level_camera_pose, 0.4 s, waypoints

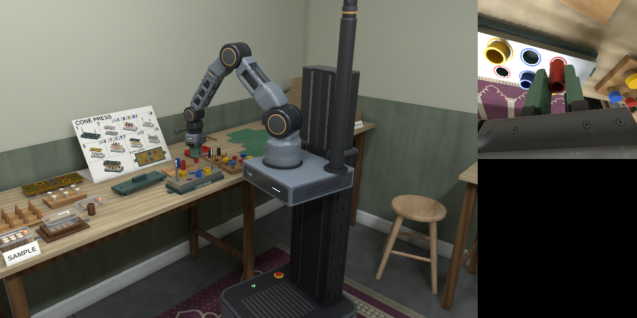R -198 614 1689, -1 100 0, 32 0 95, 21. Base. Camera 733, 0 35 94, 100 1 0
R450654672499600500532500595021 B500500500

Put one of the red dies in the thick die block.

R455660670500600500533500594000
